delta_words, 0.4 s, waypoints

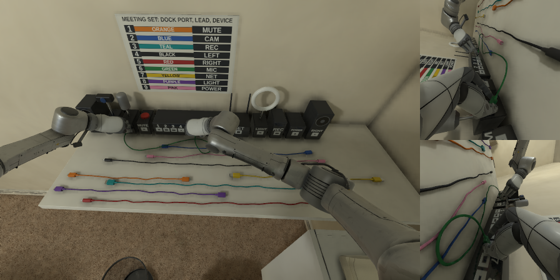R -62 589 592, -4 76 65, -100 -7 1, 5, tips 16 37 133, 18 66 136, 7 49 68, -11 46 60. L -378 590 607, 2 76 65, -100 2 1, 5, tips 16 -35 135, 18 -66 136, 7 -49 67, -11 -47 59. Base. Head 0 47. Camera 632, 0 73 68, 100 0 0

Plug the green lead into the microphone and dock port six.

R up 18 near 14 tipaway 0 open 3t500498500i500501500m500500500r500500500 L left 1 up 18 near 13 tipaway 0 open 7t499505499i499494499m500501504r501502505 E500500
